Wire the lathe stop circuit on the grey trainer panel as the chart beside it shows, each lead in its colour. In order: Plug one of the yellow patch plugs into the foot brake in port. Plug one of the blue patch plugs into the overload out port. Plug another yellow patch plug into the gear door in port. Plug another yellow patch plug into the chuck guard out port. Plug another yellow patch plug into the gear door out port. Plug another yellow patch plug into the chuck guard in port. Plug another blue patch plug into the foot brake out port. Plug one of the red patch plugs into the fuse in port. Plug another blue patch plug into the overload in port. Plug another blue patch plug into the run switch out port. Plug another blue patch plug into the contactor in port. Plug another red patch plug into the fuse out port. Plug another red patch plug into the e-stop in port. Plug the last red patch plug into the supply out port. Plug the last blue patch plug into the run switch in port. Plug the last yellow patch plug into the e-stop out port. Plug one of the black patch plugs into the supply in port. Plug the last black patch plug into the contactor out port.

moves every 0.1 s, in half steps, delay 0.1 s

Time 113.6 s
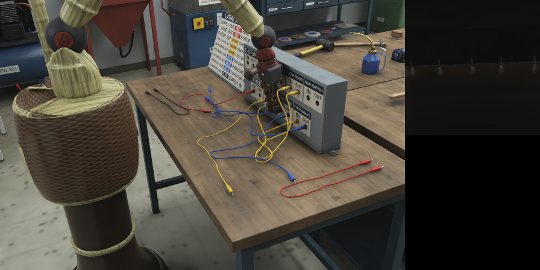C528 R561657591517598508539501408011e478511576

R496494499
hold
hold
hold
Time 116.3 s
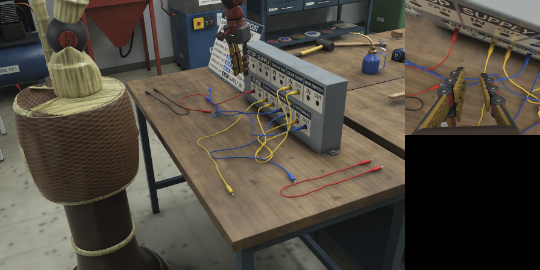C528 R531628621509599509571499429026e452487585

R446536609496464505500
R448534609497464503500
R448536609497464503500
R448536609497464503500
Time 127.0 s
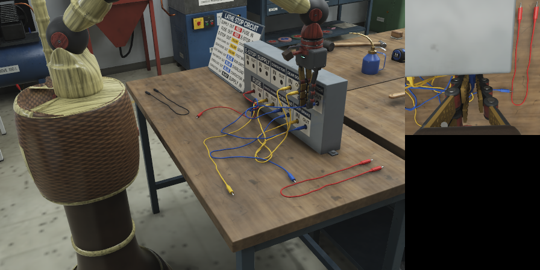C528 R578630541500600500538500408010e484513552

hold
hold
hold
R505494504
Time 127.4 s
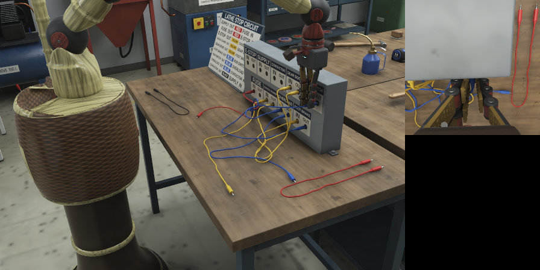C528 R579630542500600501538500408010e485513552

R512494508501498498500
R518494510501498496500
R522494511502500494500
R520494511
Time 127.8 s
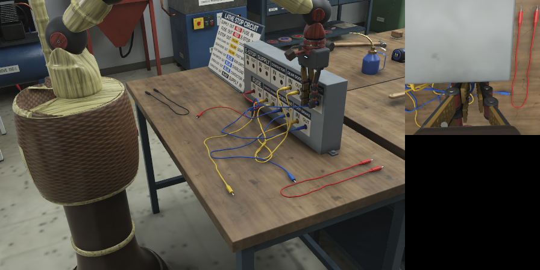C528 R581630542500600501539501408010e486515552

R512494508
R507494504499500496500
R501496503499500497500
R497496501
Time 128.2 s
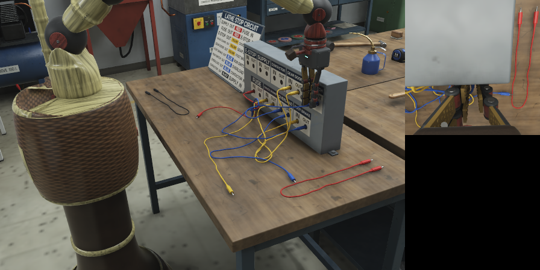C528 R581630542500600501538501408010e486516553

R496496501
hold
R496496501
hold
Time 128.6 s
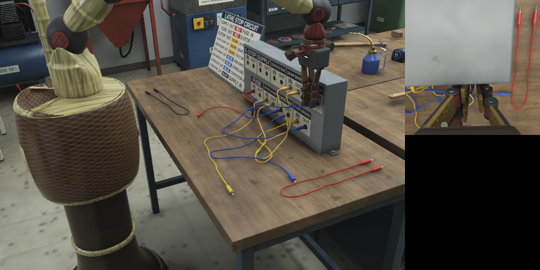C528 R581630542500600501538500408010e486514552

hold
R496496501500500500515
R497496501
hold
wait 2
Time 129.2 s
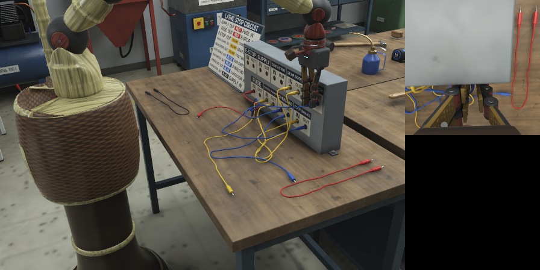C528 R581630542500600501538501408011e485514552

hold
hold
hold
hold
hold
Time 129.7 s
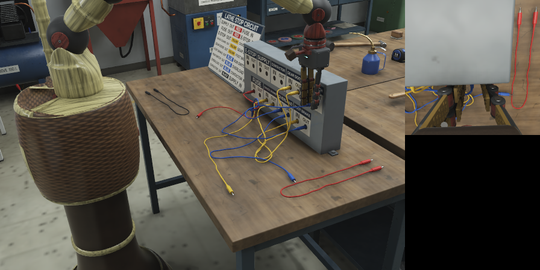C528 R581630542500600501538500408025e485514552

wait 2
R486472498
R473448493
R444432492
R418436501499500502500
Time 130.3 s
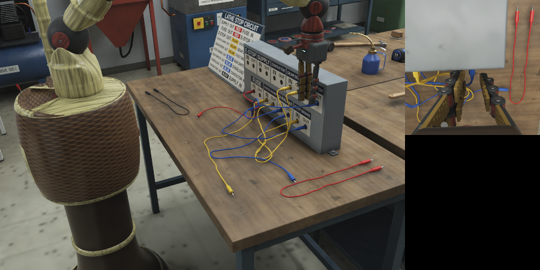C528 R577623541501600501538500408025e482509552

R417458542498500506500
R427484588498500508500
R438504612495498509500
R441504616495498509500
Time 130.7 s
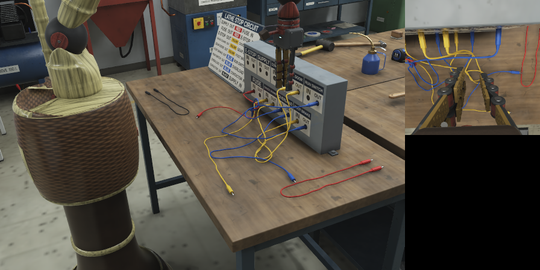C528 R560616553498600499539500408025e471496557

R438504614497500510500
R438504612499500508500
R445512612499500508500
R457526614497500510500
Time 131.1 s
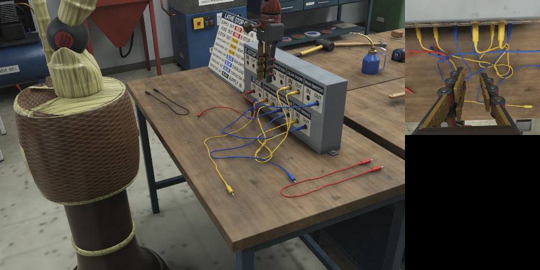C528 R548618578493600496539499408025e466491569

R474544612497500510500
R489554604499500510500
R496548583499500508500
R498534558
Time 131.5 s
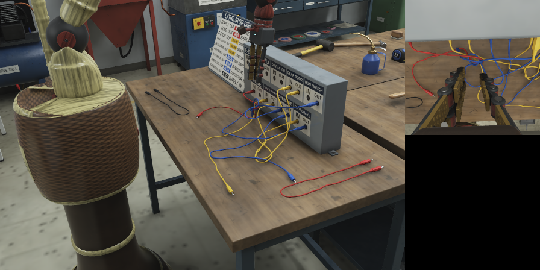C528 R544628601486599493539499408025e469497582

R495514528501500503500
R494500506
hold
hold
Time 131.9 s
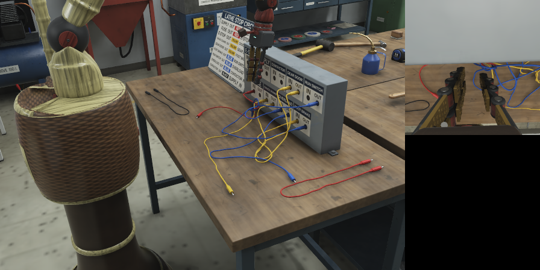C528 R544632607484598493539500408025e472502587

hold
hold
hold
hold
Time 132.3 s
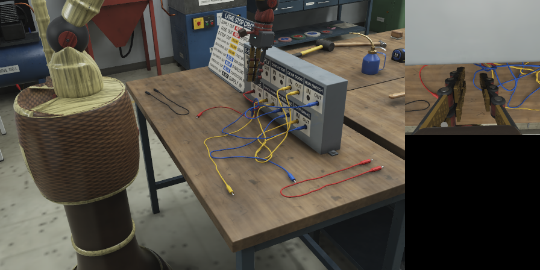C528 R544632607484598493539500408025e472502587

R499498496
R500498494
hold
hold
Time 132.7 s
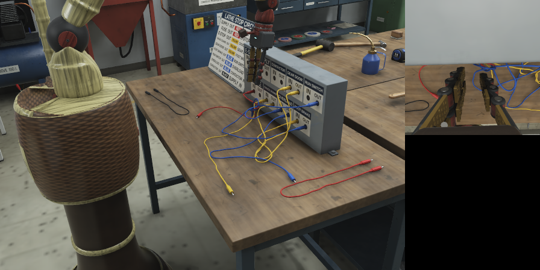C528 R544632607484598493539500408025e472502587

hold
R497498497501488498500
R494498494501472496500
R490498491502456494500
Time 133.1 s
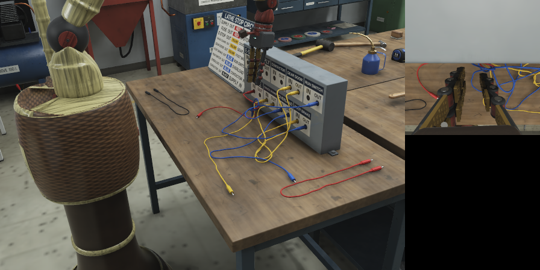C528 R544632606485599492545500411025e472502587

R491496489504444493500
R492498487506436494500
R494500487506432496500
R495502488506432496500
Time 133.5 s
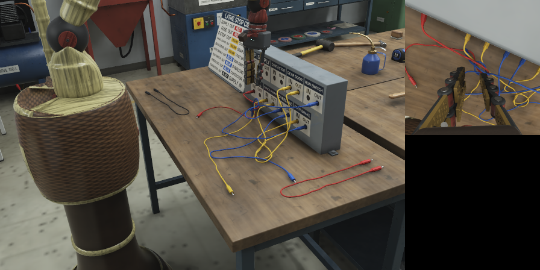C528 R542633604493599491579500439025e468498586

R497504491506432496500
R501508492508432496500
R502508492507434498500
R504508493506436500500
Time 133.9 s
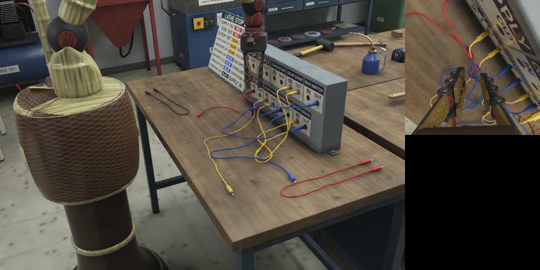C528 R542635602500600495599500486025e466496584

R506508496506438500500
R504508495506450500500
R501504496504466499500
R499500496502482501500
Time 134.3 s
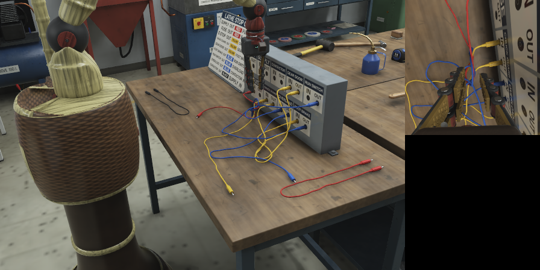C528 R544637601501600499596499527025e467497583

R499498497
hold
hold
Re512500502
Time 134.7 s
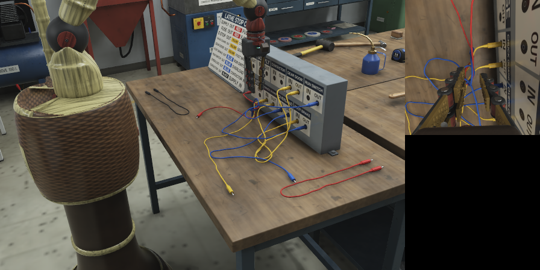C528 R544637601500600500595500532025e467497582

hold
hold
R496512499502496501500
R497526497502494501500
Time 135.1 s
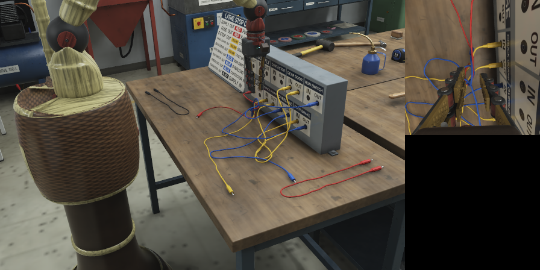C528 R544637601501600500595500532025e468497582

R497538497500494500500
R499538497500496500500
R496532499
R496520499
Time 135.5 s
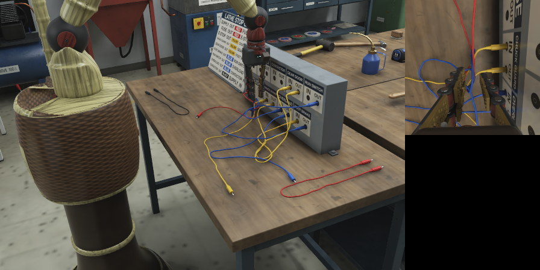C528 R544646601500600500594500535025e471501583

R498508499
hold
hold
hold
hold
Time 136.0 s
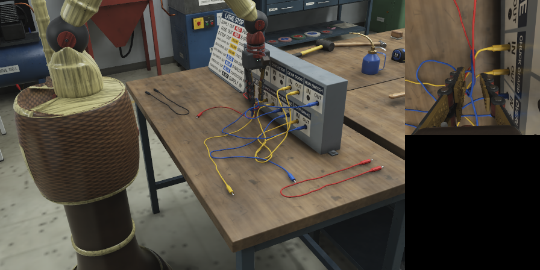C528 R544648601500600500594500535025e473503583

hold
hold
R498496499
hold
hold
R498498499500500500475
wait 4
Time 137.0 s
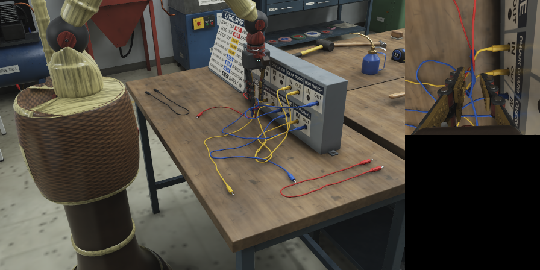C528 R544648601500600500594500535025e473503583

hold
hold
hold
hold
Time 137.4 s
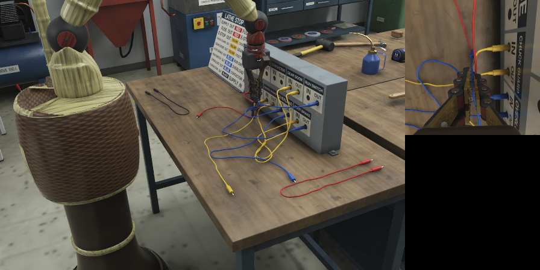C528 R544648601500600500594500535003e473503583

hold
hold
hold
hold
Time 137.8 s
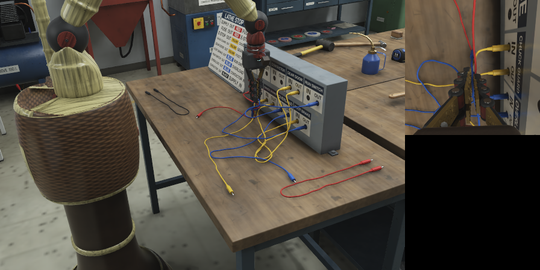C528 R544648601500600500594500535003e473503583

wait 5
R496496501500498500500
R492494504500496500500
R490494505501496498500
R488494505501496498500
R488494505500496500500
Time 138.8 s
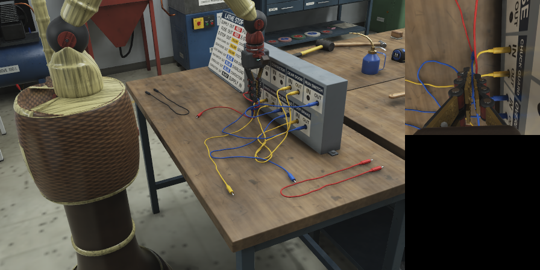C528 R543648602500600500593500537003e472502584

R488494505499496502500
R488494505500496500500
R490494505500496500500
R490492505500496500500
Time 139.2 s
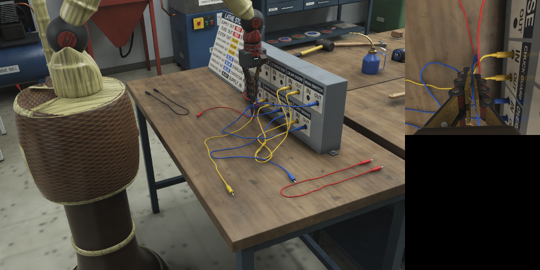C528 R541647603500600500592500540003e470501584

R488492505500496500500
R488494505500494500500
R488494505
R490494505502496501500
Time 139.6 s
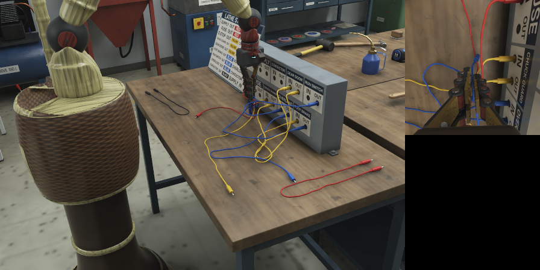C528 R539647604500600500590500544003e469500585

R490494505502496501500
R488492505500496500500
R488492505500496500500
R488492505500494500500
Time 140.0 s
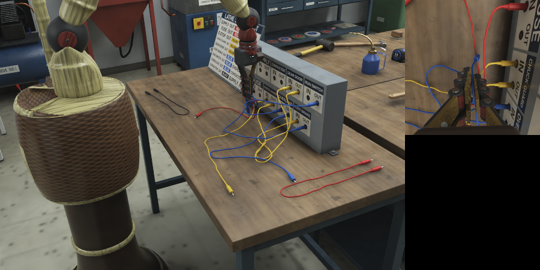C528 R537646606500600500589500546003e468499585

R488494505
R490494505500496500500
R490494505500496500500
R488492505500494500500
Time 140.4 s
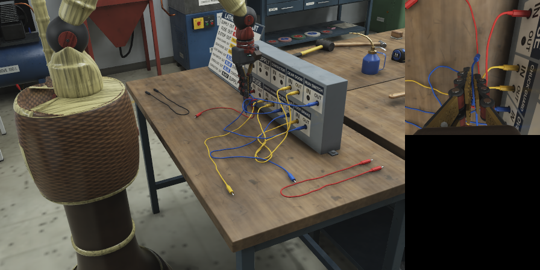C528 R535645607500600500587500549003e467498586

R487492506
R489492507502496501500
R490494505502496501500
R488494505500496500500
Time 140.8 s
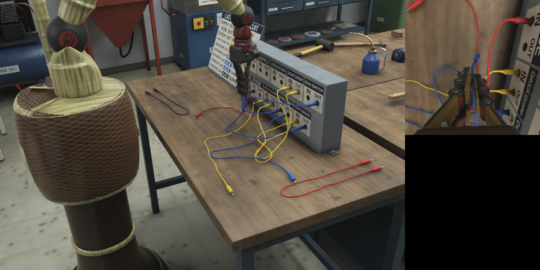C528 R533644608500600500585500552003e465497587

R491494503500496500500
hold
hold
hold
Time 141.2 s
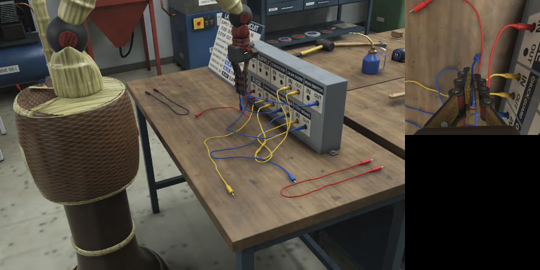C528 R531644609500600500584500554003e464496587

R485496501500494500500
R469496505500488500500
R462496507500486500500
R462496507500488500500
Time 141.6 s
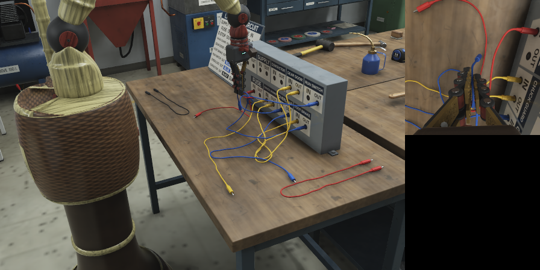C528 R529644610500600500581500558003e463495587

R464498507500486500500
R466498508500486500500
R467496506500486500500
R465498505499486502500
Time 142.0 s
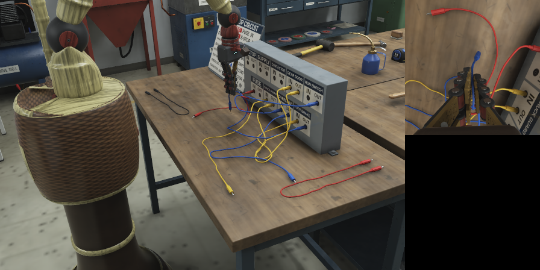C528 R521644612500600500575500566003e459492588

R464496507499486502500
R465498505500488500500
R465498505502488501500
R467496504502488501500
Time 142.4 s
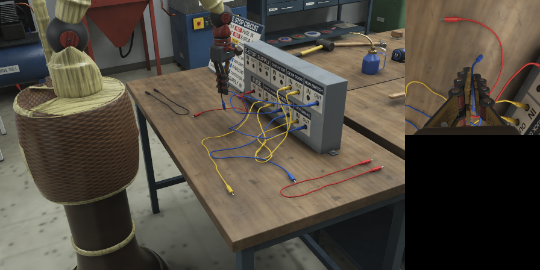C528 R514644613500600500568500573003e455490590

R480496502500492500500
hold
hold
hold
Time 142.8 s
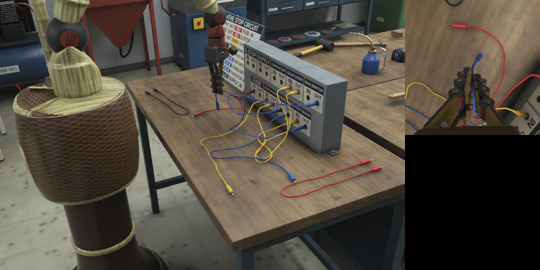C528 R509644614500600500563500577003e453489590

hold
hold
R497496497
R497496497
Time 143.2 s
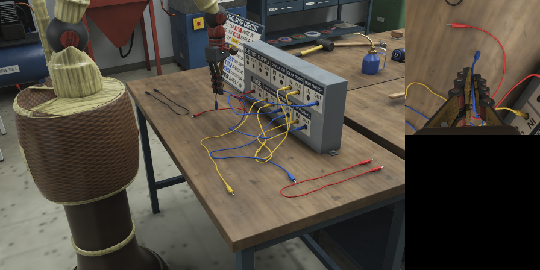C528 R510644614500600500564500577003e453489590

hold
hold
R497496497
R493496496500496500500
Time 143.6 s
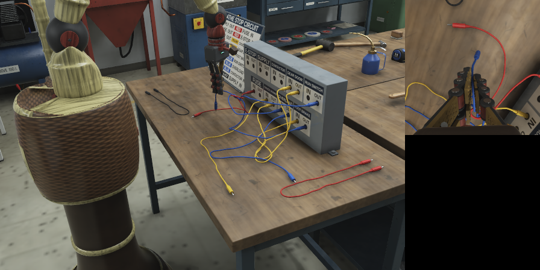C528 R509644614500600500564500577003e453489590

R489498496500494500500
R487498496500494500500
R487498496500492500500
R487498496500492500500
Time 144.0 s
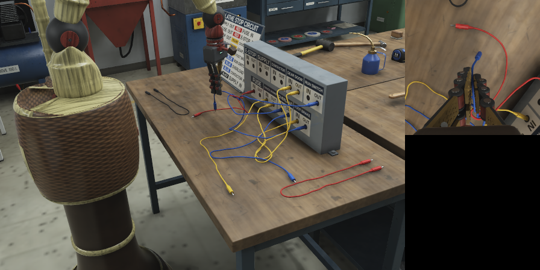C528 R508644614500600500561500579003e452488590

R487498496500494500500
R487498494500494500500
R489496494502494501500
R489496496502494501500
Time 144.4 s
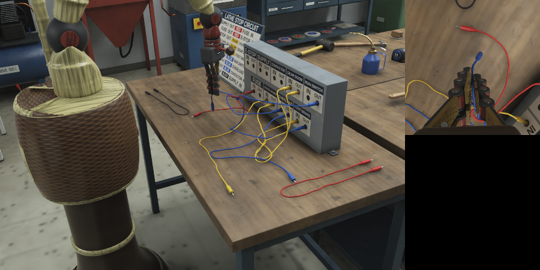C528 R505644613500600499556500583003e451488590

R489496496500492500500
R487498496500492500500
R487498496500494500500
R487498496500494500500
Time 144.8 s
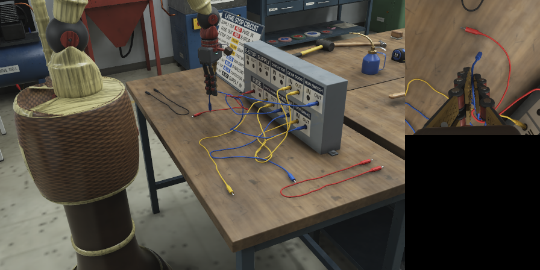C528 R503644613500600500552500586003e450487589

R487498496500494500500
R487498496500492500500
R487498496500492500500
R487498494500494500500
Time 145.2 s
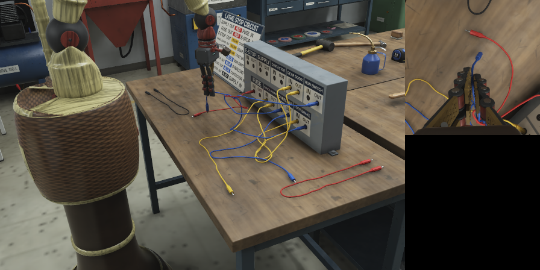C528 R500644612500600500547500588003e449486589

R487498494500494500500
R487496496502494501500
R487496496502494501500
R485498495499492502500
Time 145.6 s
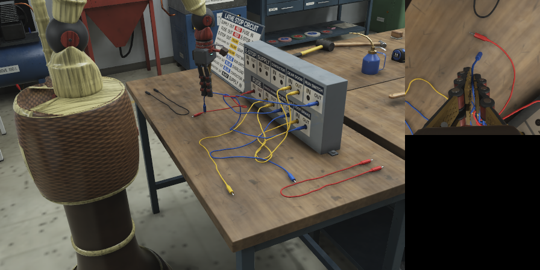C528 R498644612500600500543500590003e447486589

R485498495499492502500
R487498496500494500500
R487498496500494500500
R487498496500492500500
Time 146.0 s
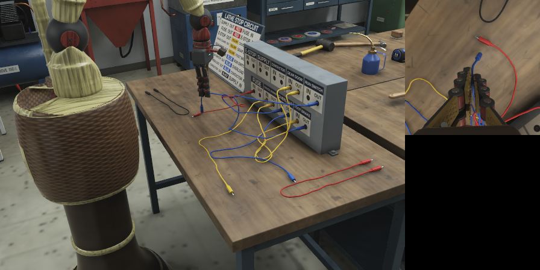C528 R495645611500600500538500592003e447485589

R487496496500492500500
R487496496500494500500
R487498496500494500500
R487498496502494501500
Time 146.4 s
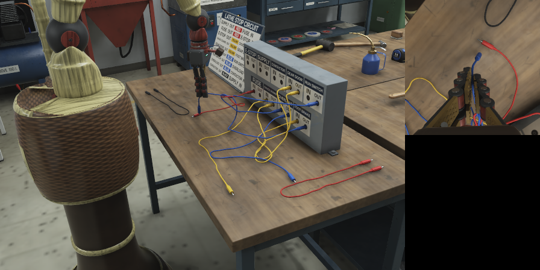C528 R493645611500600500533500594003e445484588

R485498495502494501500
R485498493500494500500
R485498495500494500500
R485498495500492500500
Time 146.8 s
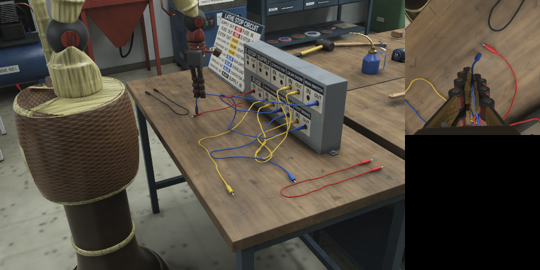C528 R491645610500600500529500596003e444484588

R485498495499492502500
R485498495499494502500
R485498495500494500500
R485498495500494500500
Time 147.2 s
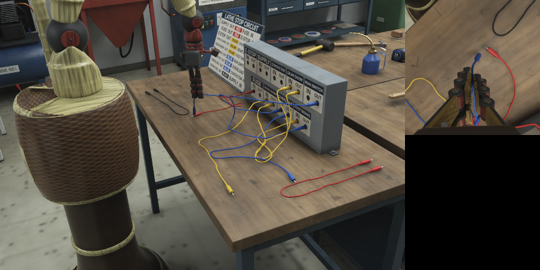C528 R489645610500600500523500597003e443483588

R485498495500494500500
R483498494501494503500
R503496499499504502500
R508496501500506500500
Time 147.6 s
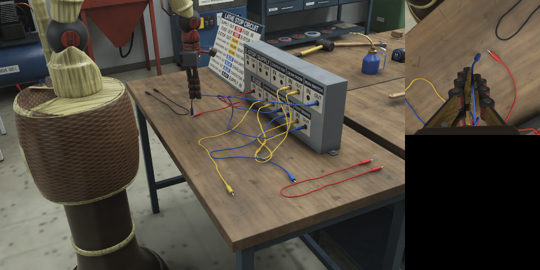C528 R486645609500600500519500598003e442483588

hold
R496498499
hold
hold
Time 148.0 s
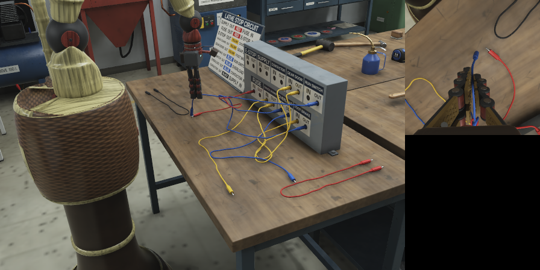C528 R487645609500600500521500598003e443483588

R503502478499496502500
R508508456499488502500
R517516447502486501500
R522526451500486500500
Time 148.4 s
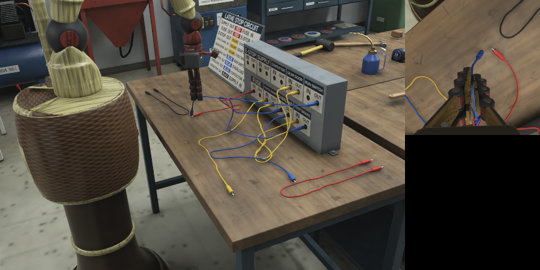C528 R488646605499600500517500599003e444484586

R526540464498490499500
R531550483498494499500
R532554492
R532552492
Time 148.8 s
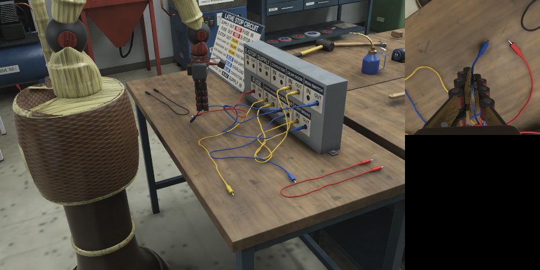C528 R494655598499600500509500600003e453490584

R532550492
R532546493
R527538496
R518528495
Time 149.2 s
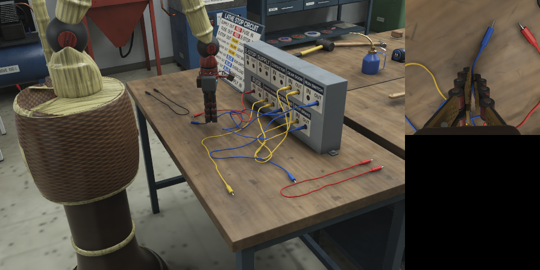C528 R501667597499600500509500600002e464500585

R508512496501498498500
R501500498
hold
hold
